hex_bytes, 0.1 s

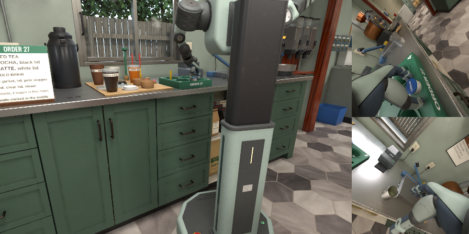R 475 -104 1456, 0 100 0, -24 0 97, 81, tips 13 -10 103, 18 89 104, 3 90 105, -11 90 102. L 118 167 1339, -3 100 2, -66 -1 -75, 51, tips 12 -8 104, 20 -74 105, 5 -71 104, -8 -34 55. Base. Camera 1131, 0 30 95, 100 -1 0

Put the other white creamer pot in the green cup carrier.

8008008008008008000008008008008008008008008008008008008008008008008008008006168008008007F881180480180780C800800800800800800
